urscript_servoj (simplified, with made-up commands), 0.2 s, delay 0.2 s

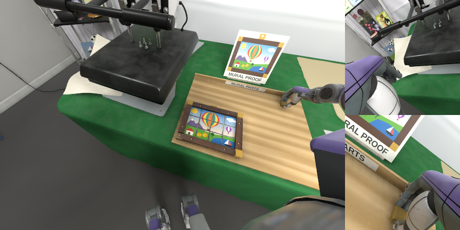R joints 63 88 -80 64 102 -11 10, 380 -698 20, 4 -3 -100, 83 -56 5, 23, tips 15 28 124, 24 65 125, 7 66 125, -10 41 64. L joints 107 66 -27 138 91 -115 62, 357 239 408, 0 0 -100, -100 0 0, 96, tips 15 12 123, 21 -106 124, 4 -106 125, -13 -107 122. Torso joints 420. Base. Head -16 57. Camera 158 -19 520, 53 -15 -84, -28 -96 0
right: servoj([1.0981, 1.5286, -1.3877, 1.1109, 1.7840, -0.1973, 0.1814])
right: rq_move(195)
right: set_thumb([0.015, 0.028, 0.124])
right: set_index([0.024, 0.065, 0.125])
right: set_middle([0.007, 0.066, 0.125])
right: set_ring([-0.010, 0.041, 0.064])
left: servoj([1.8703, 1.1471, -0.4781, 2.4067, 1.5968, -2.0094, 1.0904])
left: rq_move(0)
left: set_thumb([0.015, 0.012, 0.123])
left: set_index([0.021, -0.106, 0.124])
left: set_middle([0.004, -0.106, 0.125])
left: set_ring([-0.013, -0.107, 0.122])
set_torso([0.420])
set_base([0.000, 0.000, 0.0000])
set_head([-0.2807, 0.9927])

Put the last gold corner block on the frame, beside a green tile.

right: servoj([1.1157, 1.5755, -1.3686, 1.1648, 1.7117, -0.2326, 0.2482])
right: rq_move(235)
right: set_thumb([0.016, 0.041, 0.121])
right: set_index([0.023, 0.058, 0.124])
right: set_middle([0.006, 0.060, 0.123])
right: set_ring([-0.010, 0.041, 0.059])
set_base([0.000, 0.000, 0.0001])
